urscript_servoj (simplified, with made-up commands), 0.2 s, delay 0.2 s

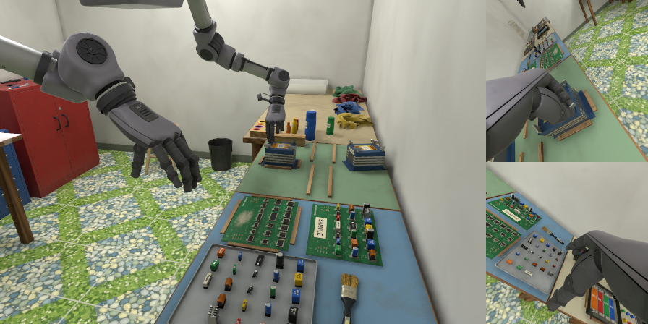R joints -67 54 136 -18 -39 68, 219 -351 1069, 0 -1 -100, 100 0 0, 96, tips 15 -12 123, 26 105 124, 5 106 125, -16 106 122, -40 102 103. L joints -10 38 77 78 -77 -108, 266 440 875, 1 1 -100, -4 100 1, 0, tips 15 -39 124, 21 -55 126, 5 -52 124, -11 -41 62, -27 -38 56. Torso joints 686. Base. Camera 497 -810 1316, -25 88 -40, 96 27 -2
right: servoj([-1.1625, 0.9466, 2.3673, -0.3114, -0.6861, 1.1785])
right: rq_move(0)
right: set_thumb([0.015, -0.012, 0.123])
right: set_index([0.026, 0.105, 0.124])
right: set_middle([0.005, 0.106, 0.125])
right: set_ring([-0.016, 0.106, 0.122])
right: set_little([-0.040, 0.102, 0.103])
left: servoj([-0.1812, 0.6655, 1.3431, 1.3600, -1.3425, -1.8800])
left: rq_move(255)
left: set_thumb([0.015, -0.039, 0.124])
left: set_index([0.021, -0.055, 0.126])
left: set_middle([0.005, -0.052, 0.124])
left: set_ring([-0.011, -0.041, 0.062])
left: set_little([-0.027, -0.038, 0.056])
set_torso([0.686])
set_base([0.000, 0.000, 0.0000])

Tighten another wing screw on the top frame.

right: servoj([-1.1620, 0.9439, 2.3677, -0.3082, -0.6855, 1.1740])
left: servoj([0.0497, 0.4851, 1.1833, 0.8787, -1.8128, -2.5240])
left: set_thumb([0.015, -0.052, 0.120])
left: set_index([0.020, -0.044, 0.122])
left: set_middle([0.005, -0.049, 0.122])
